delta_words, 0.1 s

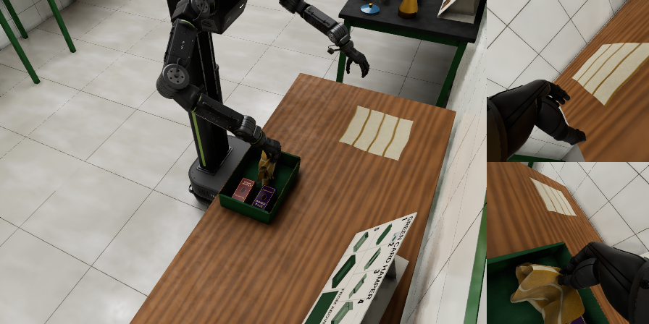R 33 1155 1030, -2 100 0, 100 2 2, 0, tips 13 31 106, 18 42 105, 3 41 106, -11 38 102, -23 40 92. L 439 1142 1509, 11 99 -9, -78 14 61, 62, tips 12 -2 105, 18 -77 105, 3 -77 105, -11 -77 102, -23 -76 91. Base. Camera 2075, -5 75 66, 100 7 0

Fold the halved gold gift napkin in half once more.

R left 5 up 20 away 5 ccw 12 tipright 1t501517494i499493497m501496497r500500500l500500500 L right 0 tipaway 0 open 1t500500500i500500500m500500500r500500500l500500500 B500500500
